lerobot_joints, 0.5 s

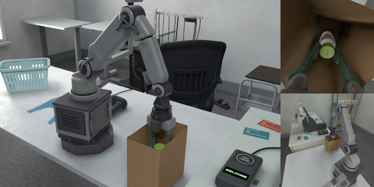R joints 18 40 114 0 26 -95, 369 -122 138, -1 0 -100, 97 -23 -1, 39. Camera 618 -921 699, -34 85 -40, 92 38 1
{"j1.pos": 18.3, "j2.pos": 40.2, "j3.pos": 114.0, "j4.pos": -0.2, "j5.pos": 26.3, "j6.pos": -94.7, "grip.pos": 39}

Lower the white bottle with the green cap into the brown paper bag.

{"j1.pos": 18.3, "j2.pos": 41.2, "j3.pos": 114.0, "j4.pos": -0.3, "j5.pos": 25.3, "j6.pos": -94.7, "grip.pos": 62}
